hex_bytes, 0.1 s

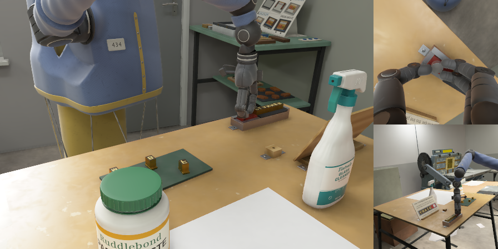R 202 411 1008, 7 100 5, 36 -7 93, 17, tips 0 -19 157, 15 21 161, -15 20 161. Base. Camera 456, 1 41 91, 100 -2 0

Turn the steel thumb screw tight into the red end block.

8057F88018047F49B7FC58007F38078008008008007F17F1800800800
